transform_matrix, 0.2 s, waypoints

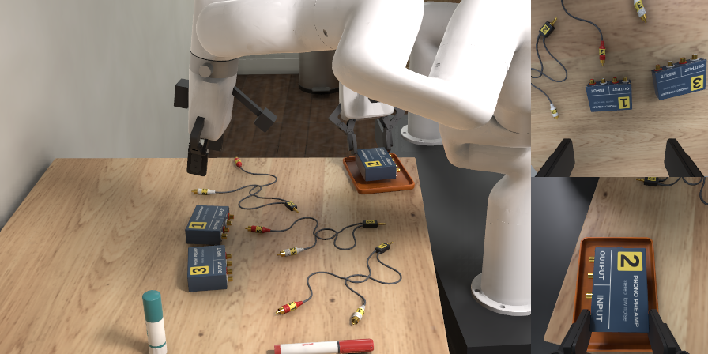R 236 -52 53, -5 48 -88, 99 10 0, 59. L 544 205 160, 16 -4 -99, 24 97 0, 89. Camera 456 1450 718, -1 -90 -44, -100 3 -4
right matrix: -0.090 0.995 -0.053 0.236 0.873 0.105 0.476 -0.052 0.479 -0.003 -0.878 0.053; gripper: 0.059
left matrix: -0.958 0.243 0.156 0.544 0.239 0.970 -0.042 0.205 -0.162 -0.003 -0.987 0.160; gripper: 0.089

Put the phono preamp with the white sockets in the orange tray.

right matrix: -0.094 0.994 -0.047 0.237 0.873 0.105 0.476 -0.051 0.479 0.003 -0.878 0.047; gripper: 0.048
left matrix: -0.958 0.242 0.156 0.544 0.239 0.970 -0.042 0.205 -0.161 -0.003 -0.987 0.160
